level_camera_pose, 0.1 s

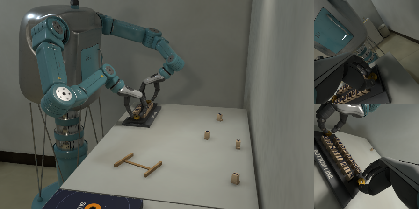R -90 508 1372, 12 99 1, 99 -12 10, 24, tips 14 27 124, 24 66 125, 7 66 125. L -41 507 1590, -12 99 0, 99 12 0, 23, tips 16 -28 124, 25 -65 125, 7 -67 125. Base. Camera 564, 0 32 95, 100 0 0
R477627593512599501599488510024t500500500i500500500m500500500 L490627647488599500599512500023t500500500i500500500m500500500 B500500500

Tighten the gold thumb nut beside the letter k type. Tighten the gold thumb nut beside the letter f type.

R477627593509599507583489555027t500499500i500501500m500501500 L489627648489599494588513546027t500501500i500497500m500499500
